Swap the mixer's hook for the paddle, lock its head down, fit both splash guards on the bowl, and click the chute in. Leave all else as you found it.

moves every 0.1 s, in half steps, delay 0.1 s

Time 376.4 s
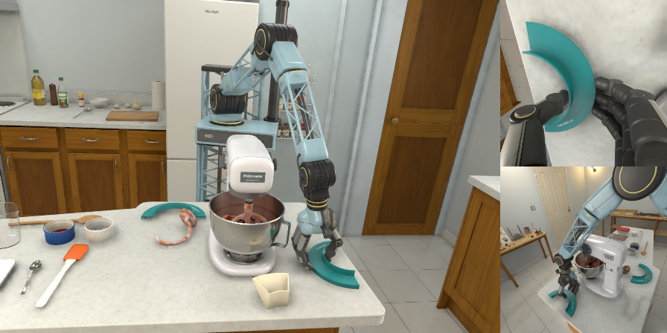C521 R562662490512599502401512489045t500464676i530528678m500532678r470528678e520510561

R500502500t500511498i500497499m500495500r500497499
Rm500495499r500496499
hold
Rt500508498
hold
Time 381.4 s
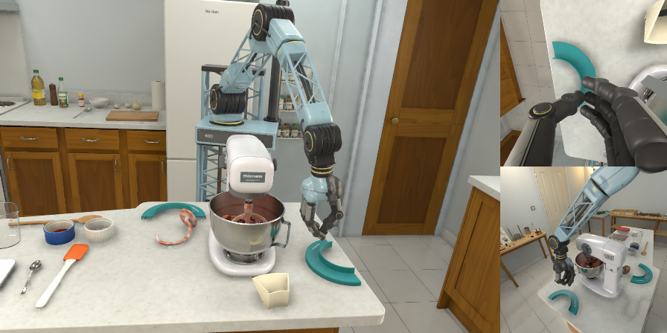C521 R562636489512599502401512489000t500490676i530505677m500510679r470505678e517495571

R497518501500492500500t500484501i500519502m500514500r500519502
R497534503500486500500t500471501i500528501m500520500r500526501
R497542503500482500500t500469500i500531500m500528500r500530500
R497538503500484500500r500522499
R497524501498490499500m500513499
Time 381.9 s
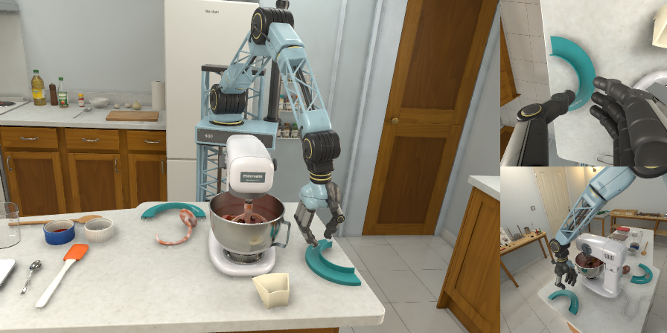C521 R561643489512599503403512478046t500464677i530534679m500533679r470532679e516500567

R499512504498494499500
R499504502500498500500
Rm500501500
hold
hold
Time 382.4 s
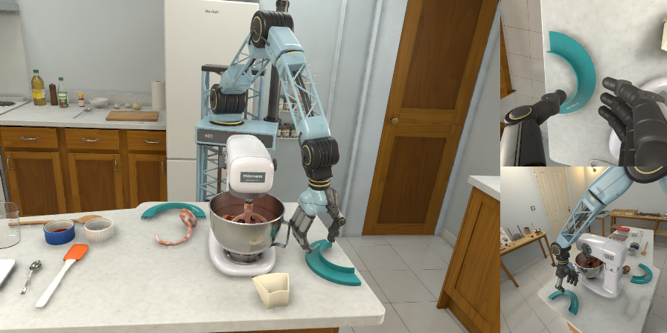C521 R561646490512599503404512475062t500456676i530541678m500541678r470541678e516500566

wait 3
R499506502t500502500i500498500m500498500r500498500
R499516502i500499500m500499500r500499500
R500528500t500505500i500497500m500498500r500497500
R501536498t500501500i500499500m500500501r500499500
R500538500t500503500i500497500m500498500r500498500
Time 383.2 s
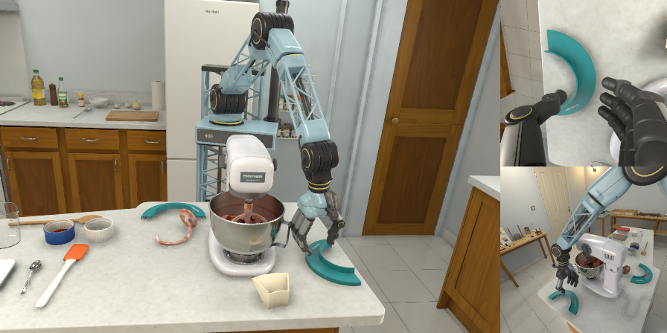C521 R561650490512599503404512475058t500458676i530540678m500540678r470540678e517503564

R497538501t500500499i500499500m500499500r500499500
R498532499t500500499
R500526500t500499500i500501500
R499524502
R499520502
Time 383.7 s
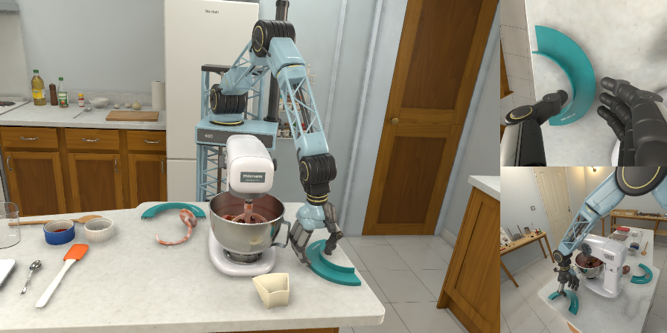C521 R561659490512599503404512475057t500459675i530539678m500539678r470539678e518508561

R500516500
R500510500
R500506500
hold
hold
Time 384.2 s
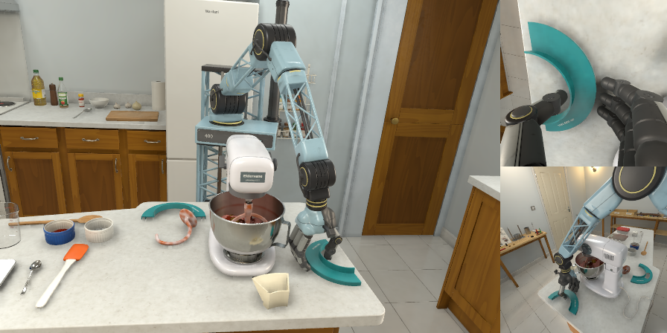C521 R561662490512599503404512475058t500458676i530539678m500539678r470539678e518510560

hold
hold
hold
R500502500t500502500i500498500m500498500r500498500
Rt500505500i500494500m500495500r500495500
